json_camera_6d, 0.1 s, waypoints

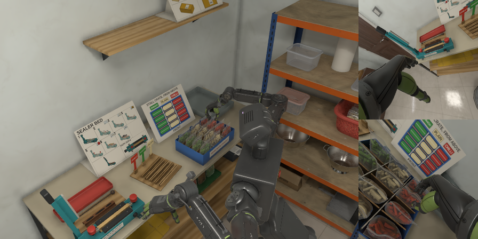R 213 -9 2042, 8 82 57, -87 -22 44, 26, tips 15 26 124, 24 67 125, 7 67 125, -10 40 66, -21 39 59. L -63 366 1210, 4 80 60, 93 19 -31, 96, tips 15 12 123, 21 -106 124, 4 -106 125, -13 -107 122, -28 -104 102. Base. Camera 1361, -4 -80 -60
{"right": {"position": [0.213, -0.009, 2.042], "rotation": [-0.487, 0.529, -0.695, -0.869, -0.217, 0.444], "gripper": 0.026, "thumb": [0.015, 0.026, 0.124], "index": [0.024, 0.067, 0.125], "middle": [0.007, 0.067, 0.125], "ring": [-0.010, 0.040, 0.066], "little": [-0.021, 0.039, 0.059]}, "left": {"position": [-0.063, 0.366, 1.210], "rotation": [0.366, -0.569, 0.737, 0.930, 0.193, -0.313], "gripper": 0.096, "thumb": [0.015, 0.012, 0.123], "index": [0.021, -0.106, 0.124], "middle": [0.004, -0.106, 0.125], "ring": [-0.013, -0.107, 0.122], "little": [-0.028, -0.104, 0.102]}, "base": [0.000, 0.000, 0.000]}

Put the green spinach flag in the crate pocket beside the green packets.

{"right": {"position": [0.212, -0.031, 2.026], "rotation": [-0.483, 0.531, -0.696, -0.872, -0.217, 0.439], "gripper": 0.026, "thumb": [0.015, 0.026, 0.124], "index": [0.024, 0.068, 0.125], "middle": [0.007, 0.067, 0.125], "ring": [-0.010, 0.040, 0.065], "little": [-0.022, 0.040, 0.058]}, "left": {"position": [-0.063, 0.367, 1.210], "rotation": [0.366, -0.569, 0.736, 0.930, 0.193, -0.313], "gripper": 0.096, "thumb": [0.015, 0.012, 0.123], "index": [0.021, -0.106, 0.124], "middle": [0.004, -0.106, 0.125], "ring": [-0.013, -0.107, 0.122], "little": [-0.028, -0.104, 0.102]}, "base": [0.000, 0.000, 0.000]}
